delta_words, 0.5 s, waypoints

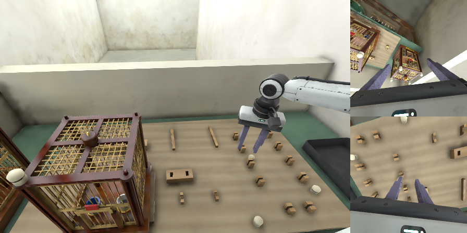R 276 469 427, -1 100 3, -95 -2 31, 45. L -461 159 -3, -36 87 35, -70 0 -71, 128. Base. Head -25 37. Camera 588, 0 60 80, 100 0 0

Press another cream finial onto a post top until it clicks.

R right 48 down 30 away 22 tipnear 2 cw 7 tipright 1 L near 1 tipaway 0 B500500500
